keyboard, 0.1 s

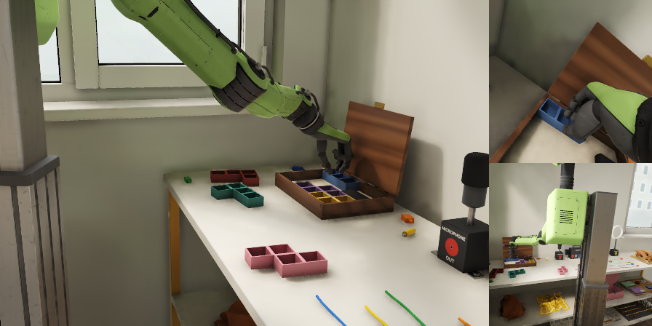R 243 347 1284, 15 99 3, 93 -15 33, 13, tips 15 33 124, 24 61 125, 6 61 126, -10 40 65. Base. Camera 1154, 0 25 97, 100 -2 0

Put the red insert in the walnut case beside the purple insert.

> a1 r14 s8 i2 e2 l1
